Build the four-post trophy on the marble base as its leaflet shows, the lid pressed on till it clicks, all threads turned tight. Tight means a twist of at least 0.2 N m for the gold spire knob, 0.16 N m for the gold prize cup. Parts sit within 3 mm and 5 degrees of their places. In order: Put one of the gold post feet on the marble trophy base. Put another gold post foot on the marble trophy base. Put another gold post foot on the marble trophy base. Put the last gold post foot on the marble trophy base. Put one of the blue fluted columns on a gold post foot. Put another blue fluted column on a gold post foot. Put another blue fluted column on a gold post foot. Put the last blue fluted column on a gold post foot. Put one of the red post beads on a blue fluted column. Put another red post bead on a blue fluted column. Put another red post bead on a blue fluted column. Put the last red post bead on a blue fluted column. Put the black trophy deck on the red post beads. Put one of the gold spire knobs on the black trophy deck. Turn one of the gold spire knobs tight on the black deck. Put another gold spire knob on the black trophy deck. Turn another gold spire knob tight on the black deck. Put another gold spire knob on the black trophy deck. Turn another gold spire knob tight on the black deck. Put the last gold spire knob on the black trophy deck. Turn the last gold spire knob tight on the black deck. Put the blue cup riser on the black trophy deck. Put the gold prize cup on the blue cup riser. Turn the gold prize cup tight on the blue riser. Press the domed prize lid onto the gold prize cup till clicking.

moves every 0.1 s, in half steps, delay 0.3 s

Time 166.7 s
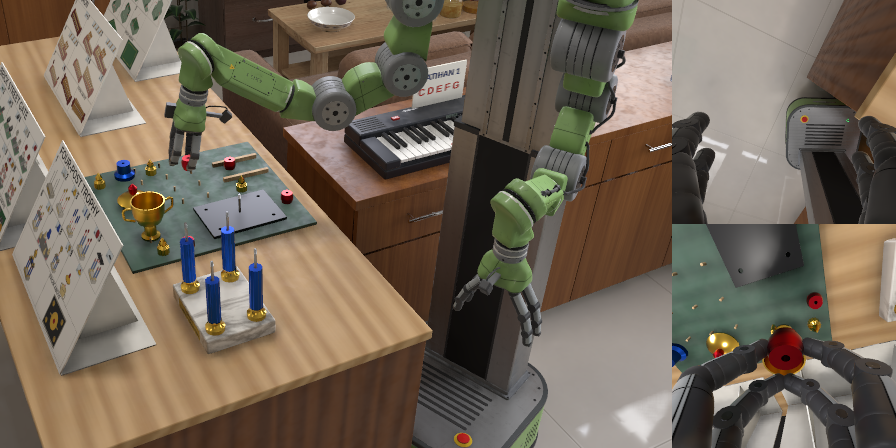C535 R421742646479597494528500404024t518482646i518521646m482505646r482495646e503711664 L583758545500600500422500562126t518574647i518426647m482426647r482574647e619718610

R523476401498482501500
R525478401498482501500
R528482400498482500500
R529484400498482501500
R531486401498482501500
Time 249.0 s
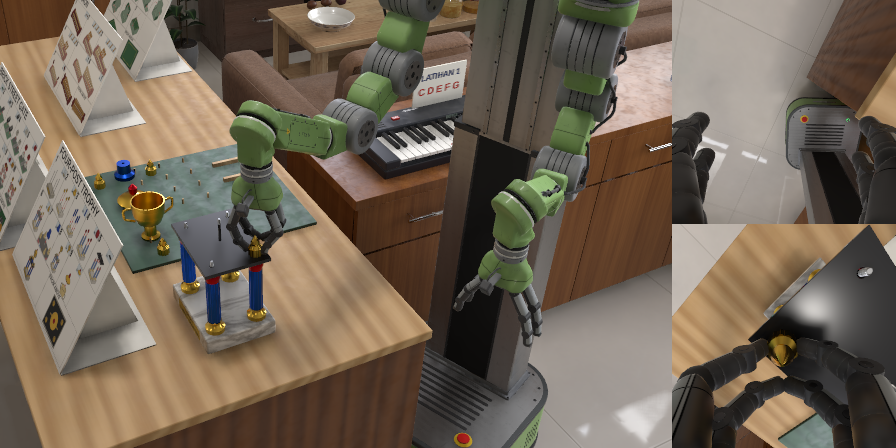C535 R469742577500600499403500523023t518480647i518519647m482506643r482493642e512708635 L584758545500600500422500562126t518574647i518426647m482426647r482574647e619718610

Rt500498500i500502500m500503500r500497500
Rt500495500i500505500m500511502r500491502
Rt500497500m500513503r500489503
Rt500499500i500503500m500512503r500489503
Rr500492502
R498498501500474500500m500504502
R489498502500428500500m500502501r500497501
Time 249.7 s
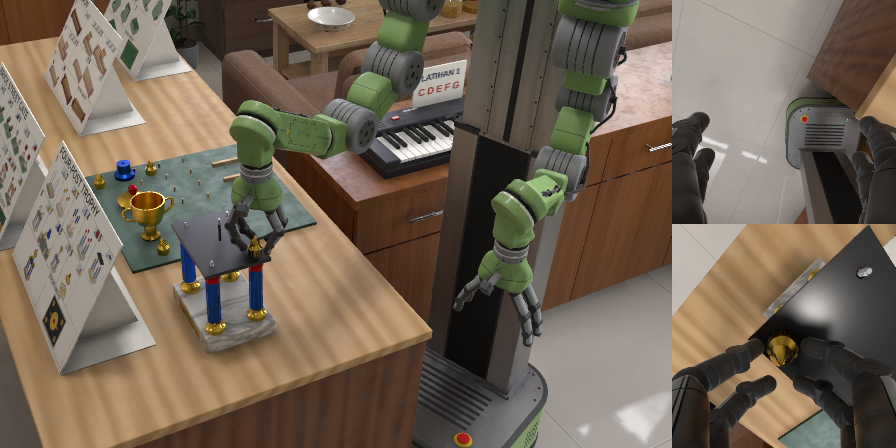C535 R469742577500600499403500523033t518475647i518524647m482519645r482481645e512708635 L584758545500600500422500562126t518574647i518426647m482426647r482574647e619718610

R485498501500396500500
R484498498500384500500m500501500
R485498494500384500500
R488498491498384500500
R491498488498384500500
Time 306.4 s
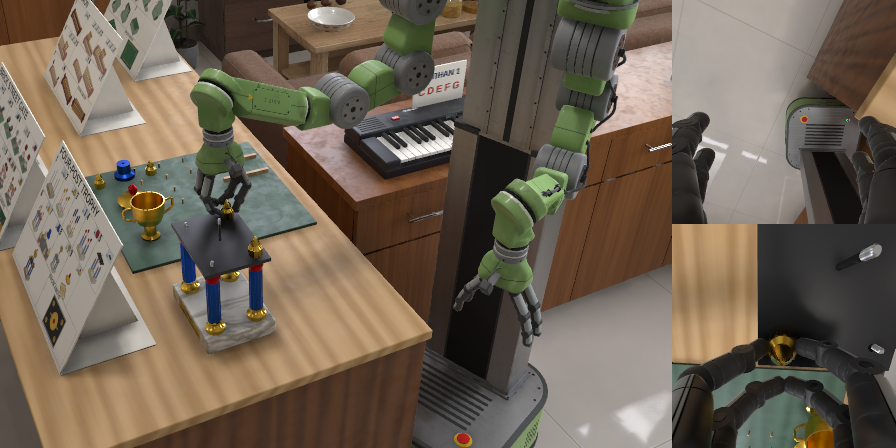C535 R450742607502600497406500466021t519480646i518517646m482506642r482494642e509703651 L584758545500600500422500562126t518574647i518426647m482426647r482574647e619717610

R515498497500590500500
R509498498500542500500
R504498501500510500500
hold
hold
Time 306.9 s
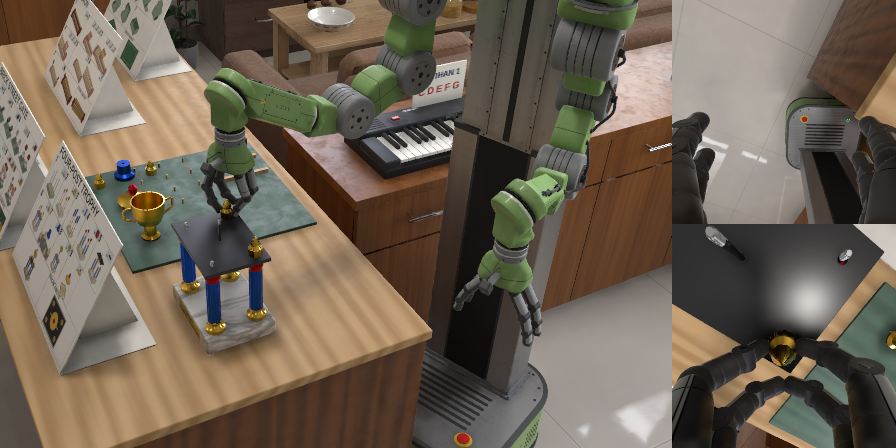C535 R453742607499600497412500548021t518481646i518517646m482506642r482494642e512709651 L584758545500600500422500562126t518574647i518426647m482426647r482574647e619717611

Rt500508498i500490497m500496499r500504499
Rt499500500i500499500m500499500r500501500
R502498500t500499500i500501500m500501500r500499500
Rt500498500i500501500m500502500r500498500
Rt500498500i500502500m500502500r500498500
Rt500497500m500503500r500497500
Ri500504500m500504500r500496500
Rm500507501r500493501
Rm500510503r500490503
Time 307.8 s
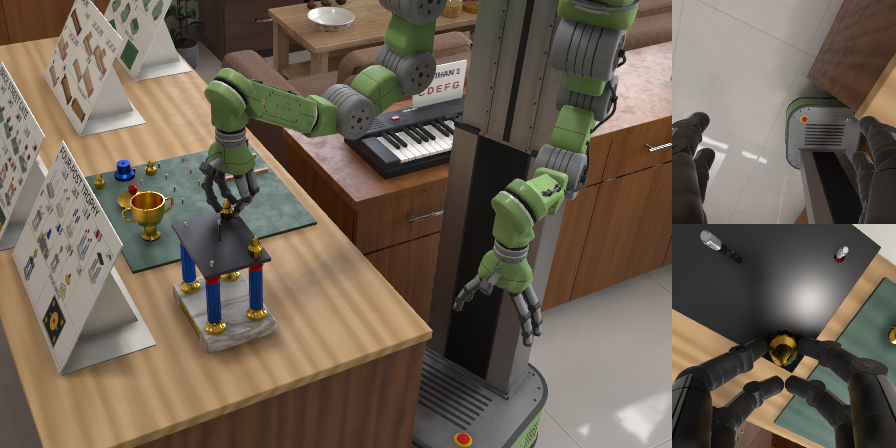C535 R453742607499600497413500548027t518477647i518521647m482509643r482491643e511709651 L584758545500600500422500562126t518574647i518426647m482426647r482574647e619717611

Rm500510503r500490503
R497498503500474500500m500508503r500492503
R490498506500426500500m500505502r500495502 Le499508496
R485498505500394500500m500503501r500497501
R483498502500386500500
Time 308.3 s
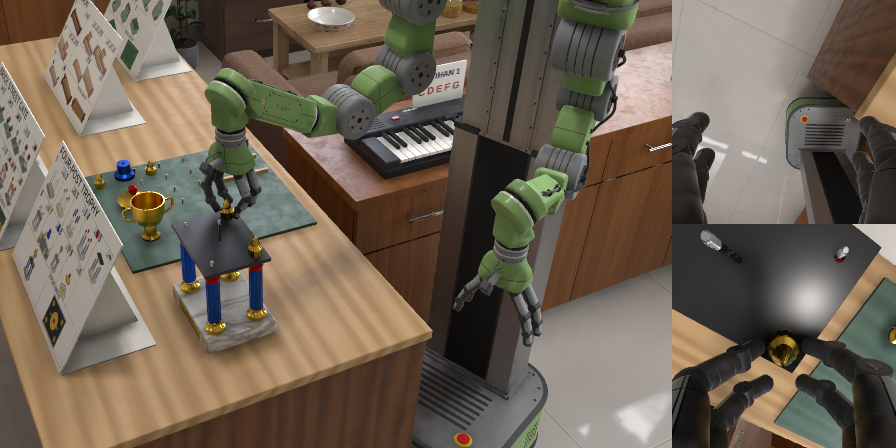C535 R453742607499600497409500541032t518476647i518524647m482520646r482480646e511708651 L584758545500600500422500562126t518574647i518426647m482426647r482574647e619717611

R484498498500384502500e487468495
R485498492500384502500m500501500r500499500
R488498489498384500500
R491500488500384500500
R493496484500384502500
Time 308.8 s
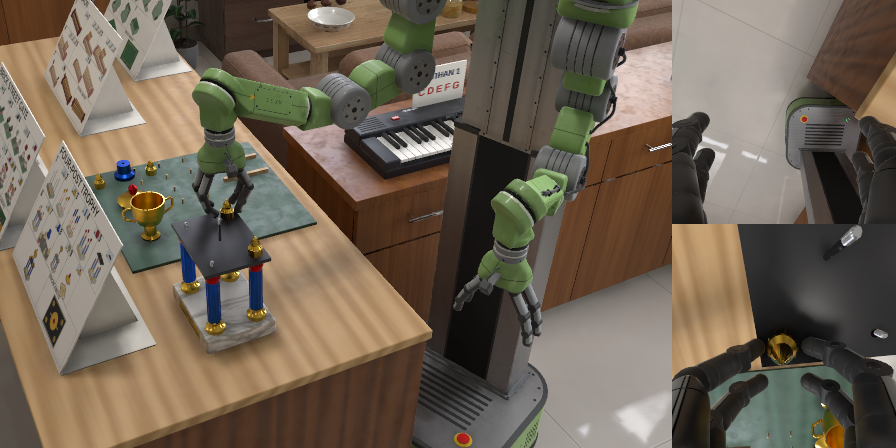C535 R448742607502600498419500441032t518476647i518524647m482523647r482477647e508700651 L584758545500600500422500562126t518574647i518426647m482426647r482574647e619717610

R498498483500384500500
R502498484500384500500
R506498485498386500500
R510498484498386500500
R513496487500384502500
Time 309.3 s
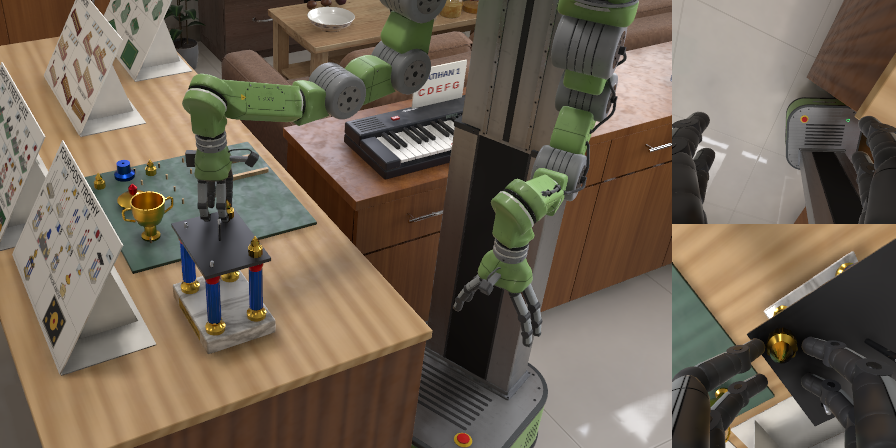C535 R446742602504600501518500402032t518476647i518524647m482524647r482476647e505693647 L584758545500600500422500562126t518574647i518426647m482426647r482574647e619717610

R517498490500384502500
R520500492500384500500
R519498496500384500500
R520498503500384500500
R519498505500384500500
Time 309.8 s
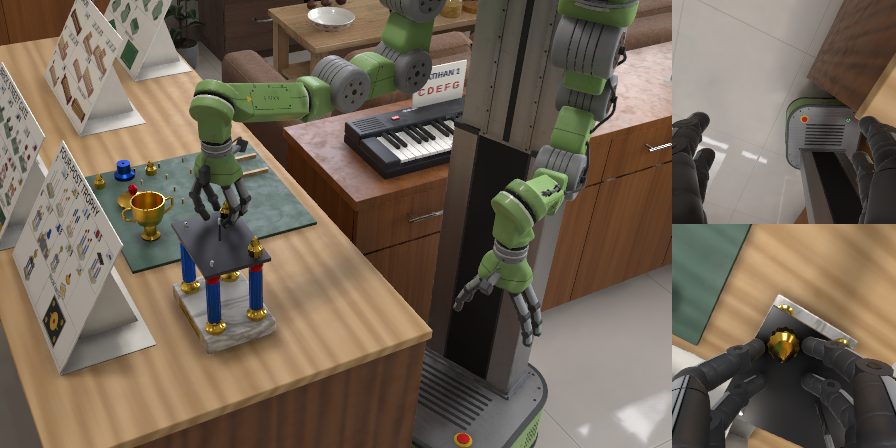C535 R450742599501600503596500471032t518476647i518524647m482524647r482476647e508689646 L584758545500600500422500562126t518574647i518426647m482426647r482574647e619717610

R519498508500384500500e518506512
R516498512500384500500e517518514
R513500515500384500500e515520514
R510498519500384500500e513520515 Le499500498
R506500520500384500500
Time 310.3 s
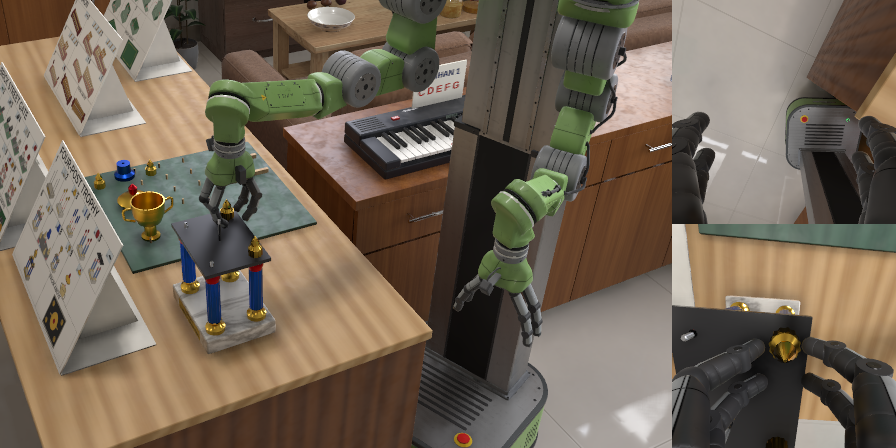C535 R454742600497600502568500573032t518476647i518524647m482524647r482476647e514689649 L584759545500600500422500562126t518574647i518426647m482426647r482574647e619718610

R502498519500384500500
R499500520500384500500
R494500519500386500500t500502500i500498500m500498500r500502500
R490498516500384500500t500509498i500488497m500489497r500511497
R491498510500410500500t500503500i500497500m500498500r500502500
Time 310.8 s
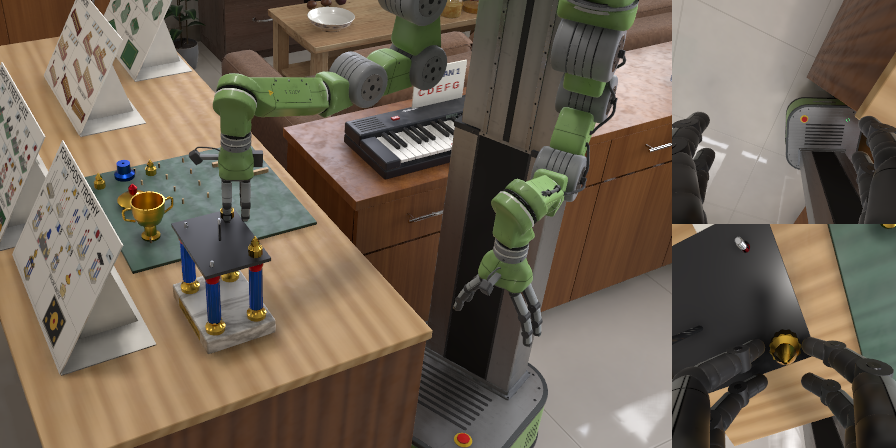C535 R455742605497600498465500594032t518476647i518524647m482524647r482476647e517690654 L584758545500600500422500562126t518574647i518426647m482426647r482574647e619718610

R497500505500458500500t500505500i500499500m500496500r500504500
R501498502500490500500t500499500i500502500m500498501r500502501
hold
Rm500496501r500504501
R501500502m500496500r500504500
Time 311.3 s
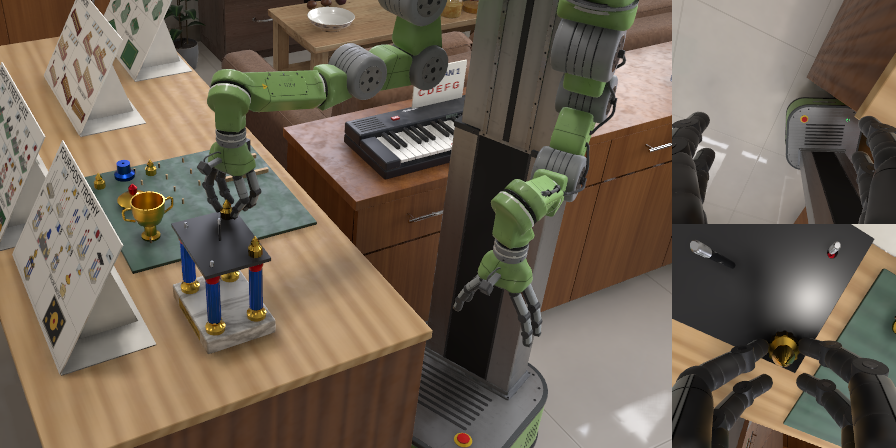C535 R454742607499600497417501555025t518480647i518521647m482518646r482482646e516687655 L584758545500600500422500562126t518574647i518426647m482426647r482574647e619718610

Rm500495500r500505500
Rm500494500r500506500
Rm500495500r500505500
Rm500495500r500505500
Rm500494500r500505500
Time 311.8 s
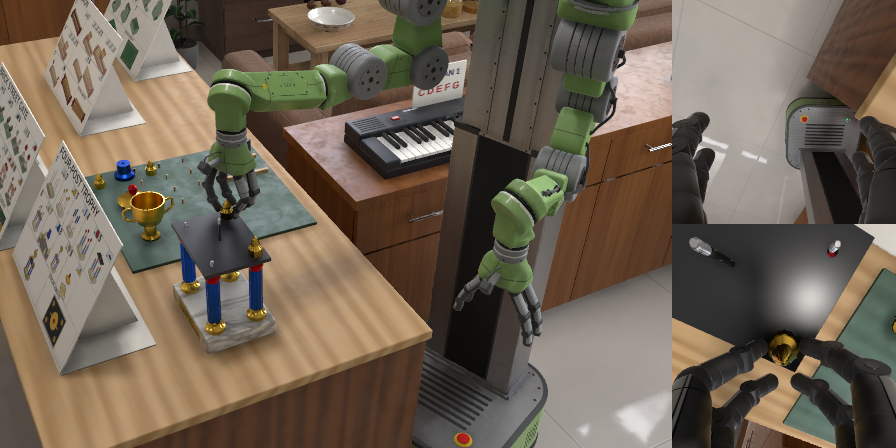C535 R454742607499600497417500555027t518479646i518521646m482512647r482488647e516687655 L584758545500600500422500562126t518574647i518426647m482426647r482574647e619718610

Rt500502499i500497499m500496498r500504498
Rt500513496i500482494m500483491r500517491
Rt500523491i500469486m500471481r500529481
Rt500527488i500464481m500466476r500534476
Rm500467477r500533477
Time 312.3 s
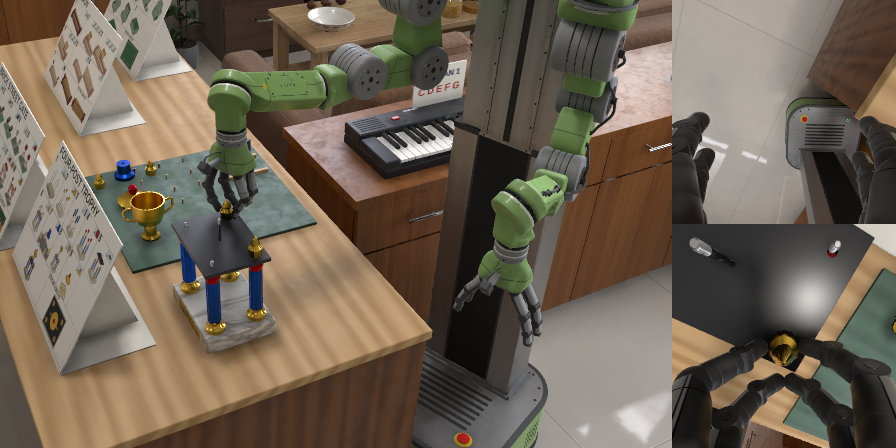C535 R454742607498600497417500555023t518480646i518519646m482506646r482494646e516687655 L584758545500600500422500562126t518574647i518426647m482426647r482574647e619718610

Rm500467477r500533477
Ri500465481
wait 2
R507498497500546500500
R512498493500594500500
R513498489500610500500
R509498486500610500500
R506498485500610500500
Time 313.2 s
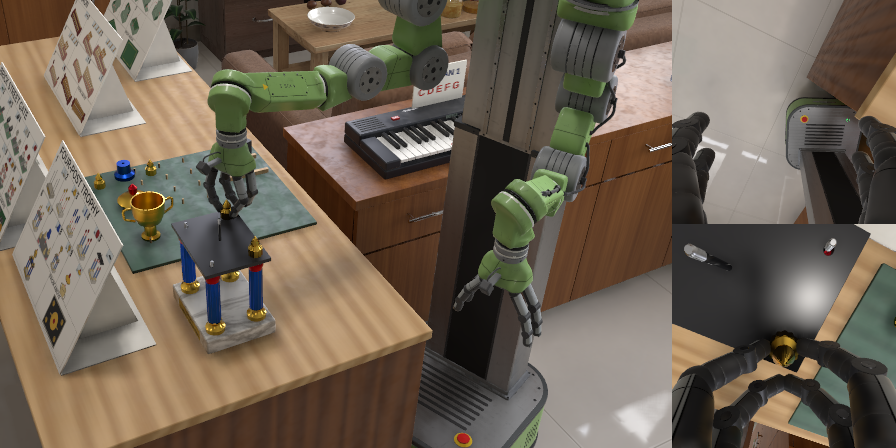C535 R454742606498600497432501574020t518482646i518518645m482505645r482495645e517689654 L584758545500600500422500562126t518574647i518426647m482426647r482574647e619718610

R502498484500610500500
R500498484500612500500
R496498483500612500500
R493498486500610500500
R491498488500610500500
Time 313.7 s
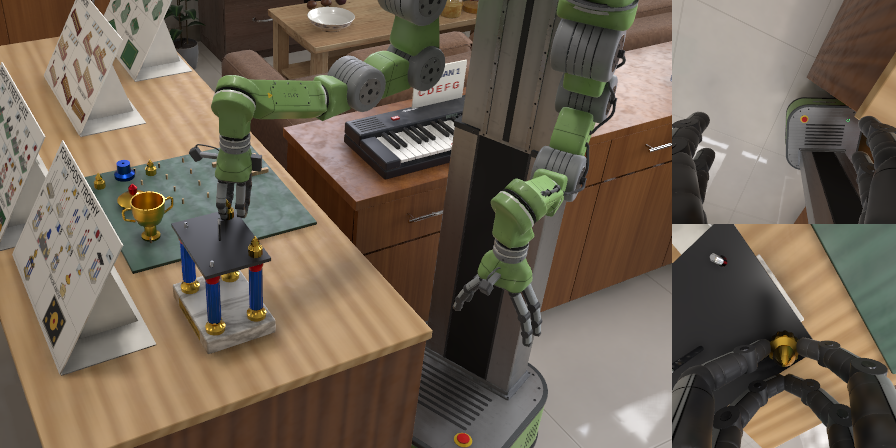C535 R455742602497600501531500595020t518482646i518518645m482505645r482495645e515694650 L584758545500600500422500562126t518574647i518426647m482426647r482574647e619718610

R488498489500610500500
R485498492500610500500
R484498496500610500500
R484498500500610500500
R485498505500610500500
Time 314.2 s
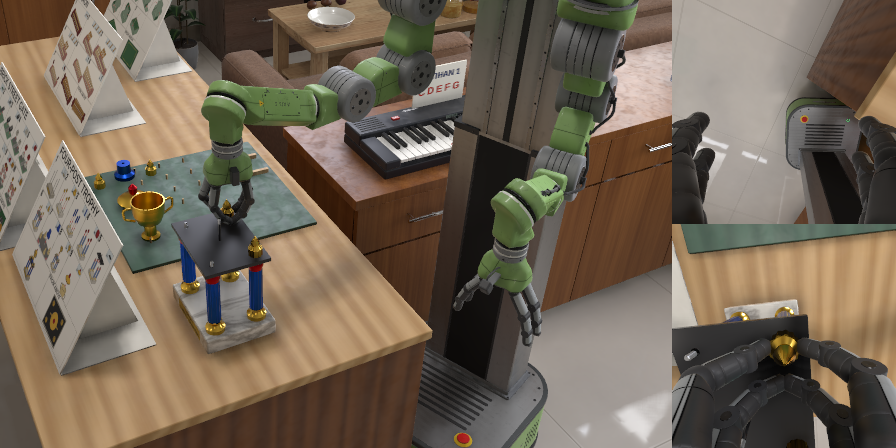C535 R452742599499600503598500520020t518482646i518518645m482505645r482495645e509697646 L584758546500600500422500562126t518574647i518426647m482426647r482574647e619718610

R486496507500610502500
R488496509500612502500e489504504
R491498514500612500500e492498508
R492498515498610500500e495500511
R496498516500606502500e499504512
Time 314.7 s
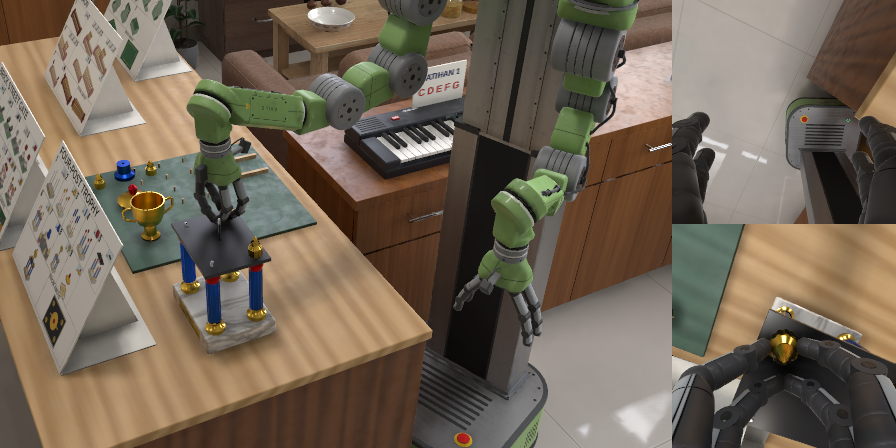C535 R448742601502600503566501425020t519482646i518518645m482505645r482495645e505700645 L584758545500600500422500562126t518574647i518426647m482426647r482574647e619718610

R499498512500584502500e504498511 Le500502500
R498498508500562500500e501500506
R498498508500552500500e499506506
R498496510500550502500e501506506
R498496510500550502500e503502507
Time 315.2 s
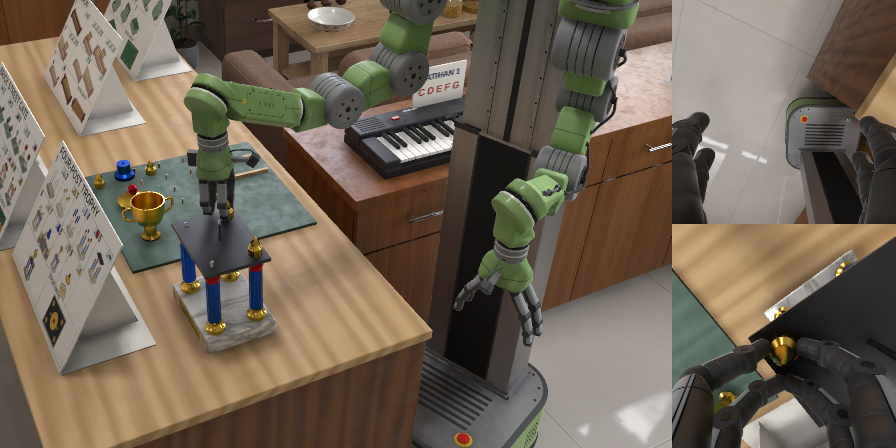C535 R448742604504600500481500402019t518482646i518517645m482505645r482495645e505701648 L584758545500600500422500562126t518574647i518426647m482426647r482574647e619718610

R498496510500546502500e503502507
R498496510500536502500e501502504
R496496507500524500500e499500504
R496498507500518500500e498496501
R496496507500518502500e499496504
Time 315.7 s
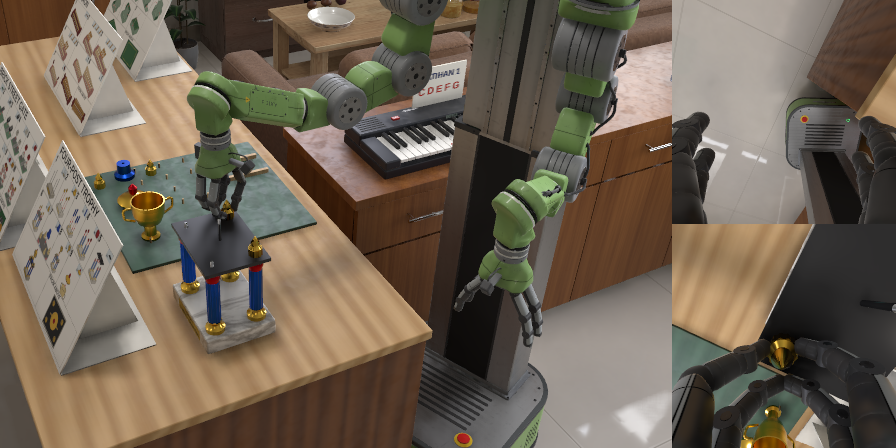C535 R448743605503600498441500420018t518482646i518516645m482505645r482495645e507702649 L584759545500600500422500562126t518574647i518426647m482426647r482574647e619718610

R496496509500518502500t501526487i500467482e500500502
R496498509500516502500e498502501
R496498509500516502500e498502501
R496496509500518500500e498502501
R496496509500518500500e498500501
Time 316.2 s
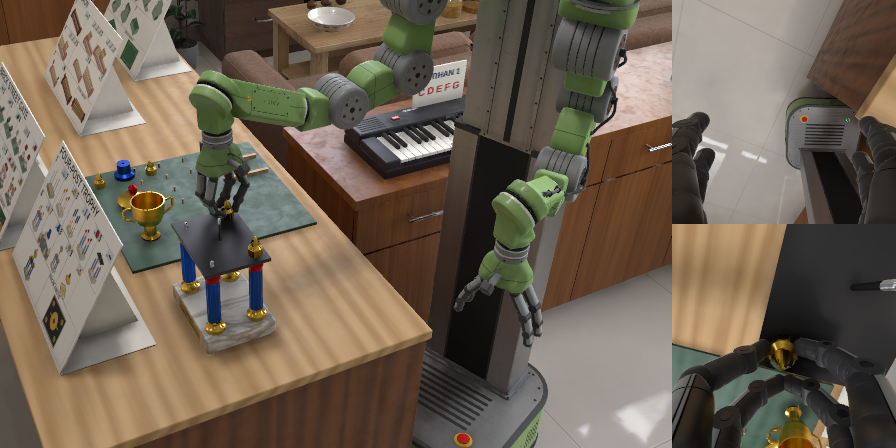C535 R449743606503600498428500431018t518482646i518516645m482505645r482495645e507702650 L584759545500600500422500562126t518574647i518426647m482426647r482574647e619718610

R496496509500518502500e500498502
R498496510500518502500e503496503
R498496510500518502500e501494502 Le499500498
R495498511500518500500
R497498512500518500500
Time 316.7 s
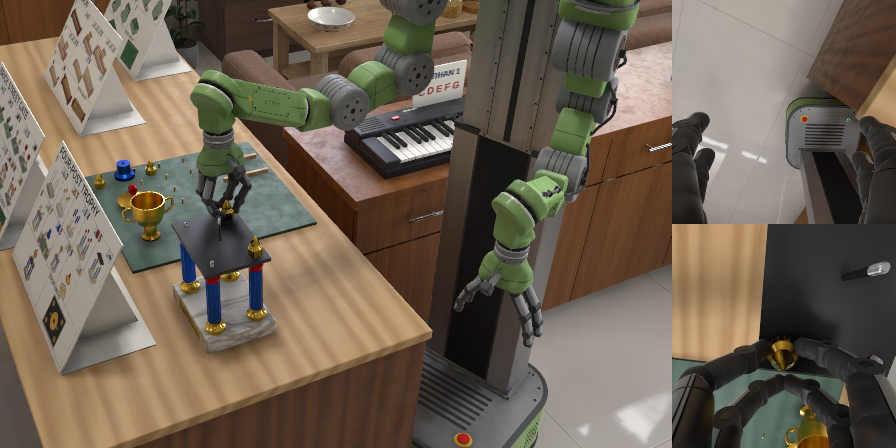C535 R449743606503600497418500443018t518483646i518516645m482505645r482495645e508702650 L584759545500600500422500562126t518574647i518426647m482426647r482574647e619718610

R497496512501518502500
R498496510501518502500
R497498512500518500500
R497498512500520500500
R499498512500532502500
